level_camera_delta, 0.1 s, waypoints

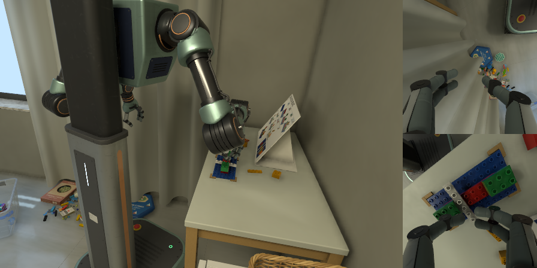R 159 512 920, -2 100 3, 65 -1 76, 14, tips 0 -16 130, 12 15 131, -12 15 131. L -345 494 1263, 10 94 34, -59 33 -74, 43, tips 0 31 145, 12 -30 147, -12 -30 147. Base. Camera 569, 2 40 92, 100 -6 0

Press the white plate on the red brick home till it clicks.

R493500503504537501501t500499500i500500500m500500500 L500500500t500500500i500500500m500500500 B500500500
